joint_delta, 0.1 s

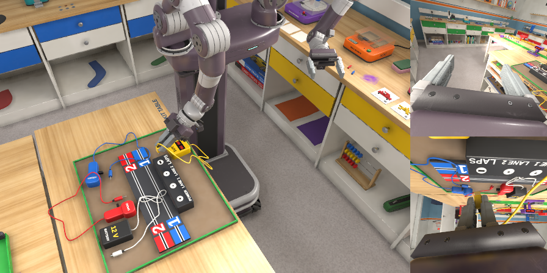R joints -6 38 74 88 78 -51 13, 237 -341 129, 1 -76 -65, 97 16 -17, 15. L joints 78 79 -3 131 -102 -79 152, 306 306 271, 88 -46 -7, -47 -88 -2, 94. Torso joints 844. Base. Camera 1043 -536 1034, -62 29 -73, 44 90 -2

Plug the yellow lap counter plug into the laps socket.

R505534524438500498595485 B500500500
